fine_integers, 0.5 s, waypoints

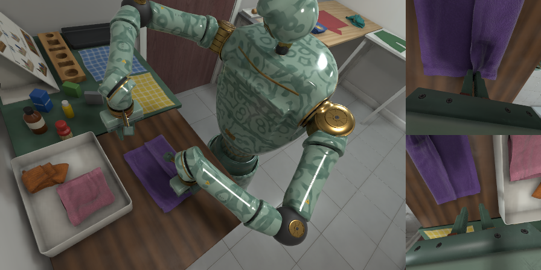R 543 -153 118, -5 -2 -100, 100 -3 -5, 26. L 454 92 34, -14 -1 -99, -99 1 14, 6. Base. Camera 714 263 716, -51 -37 -78, -76 62 21
54349,-15333,11790,-22345,-21758,792,2608,45410,9247,3424,21344,-21474,-1427,582,0,0,0

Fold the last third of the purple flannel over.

54320,-15343,11811,-22312,-21772,816,2608,41783,9617,6052,20769,-20895,-2397,685,-1,-11,0
